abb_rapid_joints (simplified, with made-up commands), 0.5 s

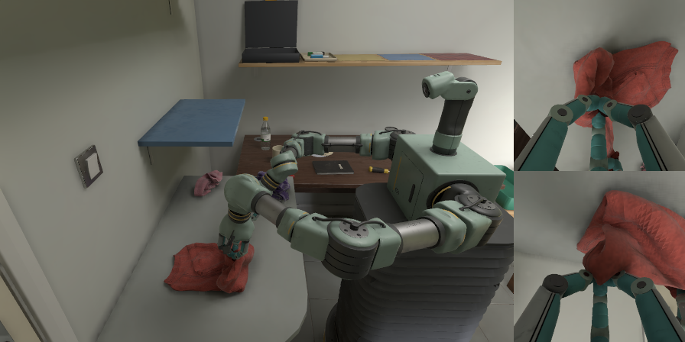R joints 84 20 -80 99 -158 91 149, 631 4 920, 63 23 -74, -1 96 29, 0, tips 0 -9 147, 3 8 145, -5 4 148. L joints 99 30 -94 75 -114 96 36, 631 171 925, 17 -12 -98, 93 35 12, 0, tips 0 5 147, 6 -2 148, -10 -7 148. Torso joints 270. Base. Camera 518 807 1543, 5 -88 -48, -100 -5 -2
T_ROB_R: MoveAbsJ [83.5,20.1,-80.2,99.3,-158.1,90.7,148.7], v10, fine, tool0;
T_ROB_R: g_MoveTo 0.5;
T_ROB_R: Set_thumb [0.0,-8.8,147.1];
T_ROB_R: Set_index [3.2,8.2,145.2];
T_ROB_R: Set_middle [-5.5,4.5,147.7];
T_ROB_L: MoveAbsJ [98.9,30.1,-93.9,75.2,-114.4,96.4,35.8], v10, fine, tool0;
T_ROB_L: g_MoveTo 0.4;
T_ROB_L: Set_thumb [0.0,5.4,146.7];
T_ROB_L: Set_index [6.5,-2.3,147.7];
T_ROB_L: Set_middle [-10.2,-7.0,148.2];
Set_torso [269.7];
Set_base [0.0,0.0,0.0];

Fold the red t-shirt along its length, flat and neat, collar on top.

T_ROB_R: MoveAbsJ [87.5,21.7,-75.5,93.0,-139.0,95.3,136.5], v60, fine, tool0;
T_ROB_R: g_MoveTo 30.6;
T_ROB_R: Set_thumb [0.0,17.2,129.8];
T_ROB_R: Set_index [-20.9,-12.1,122.6];
T_ROB_R: Set_middle [25.0,-14.3,119.1];
T_ROB_L: MoveAbsJ [103.2,28.7,-96.9,73.4,-112.3,104.2,31.6], v50, fine, tool0;
T_ROB_L: g_MoveTo 33.8;
T_ROB_L: Set_thumb [0.0,-19.6,130.1];
T_ROB_L: Set_index [-25.3,13.9,119.9];
T_ROB_L: Set_middle [23.1,13.6,120.5];
Set_base [0.0,-0.1,0.0];
